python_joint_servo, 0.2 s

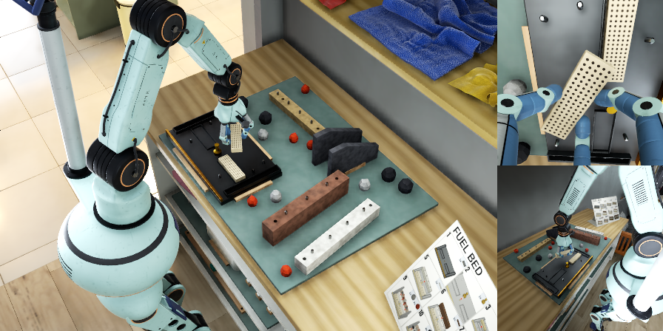R joints -17 21 124 -5 28 -130, 384 114 105, 4 0 -100, -87 49 -3, 37, tips 0 -30 147, 19 15 145, -19 15 145. Torso joints 309. Base. Camera -273 -1142 1436, 34 61 -72, 85 -53 -5
arm.servo_j([-0.291, 0.368, 2.162, -0.082, 0.490, -2.264])
arm.gripper.move(0.037)
arm.move_thumb(0.000, -0.030, 0.147)
arm.move_index(0.019, 0.015, 0.145)
arm.move_middle(-0.019, 0.015, 0.145)
torso.move(0.309)
base.move(0.000, 0.000, 0.000)

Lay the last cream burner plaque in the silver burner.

arm.servo_j([-0.382, 0.362, 2.174, -0.095, 0.487, -2.318])
arm.gripper.move(0.022)
arm.move_thumb(0.000, -0.019, 0.143)
arm.move_index(0.014, 0.008, 0.142)
arm.move_middle(-0.014, 0.008, 0.142)
